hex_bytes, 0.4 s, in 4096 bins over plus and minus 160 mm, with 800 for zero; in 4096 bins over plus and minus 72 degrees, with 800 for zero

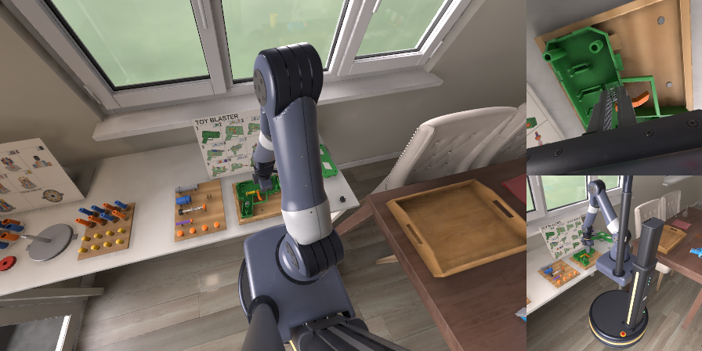R 3 712 378, 0 100 0, 23 0 -97, 11. Base. Head -13 58. Camera 1519, 0 85 53, 100 0 0

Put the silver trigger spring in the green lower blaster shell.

7EA80981D7FD884800F06800800800800800
